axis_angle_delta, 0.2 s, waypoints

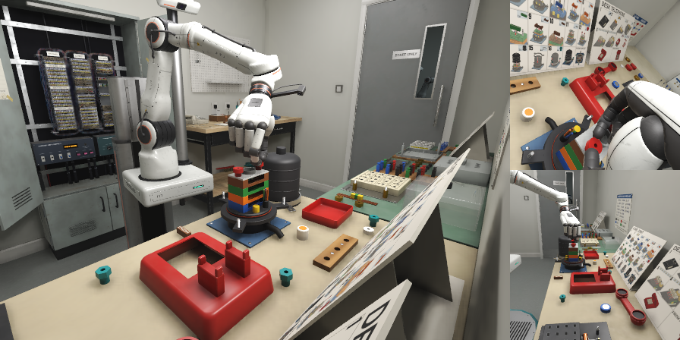R 590 89 168, 0 -4 -100, 59 -81 3, 8, tips 25 44 154, 25 85 157, 9 62 99, -14 58 88, -31 56 80. Base. Camera 1123 -361 361, -74 61 -29, 63 77 1

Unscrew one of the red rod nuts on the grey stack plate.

position: -0.2 -0.1 -0.2; rotation: 0.02 -0.02 1.00 22.4; gripper: 0.0; thumb: -0.1 0.9 -0.3; index: 0.1 -0.8 -0.3; middle: 0.0 0.0 -0.1; ring: 0.0 0.0 -0.1; little: 0.1 0.0 -0.1
base: 0.0 0.0 0.0
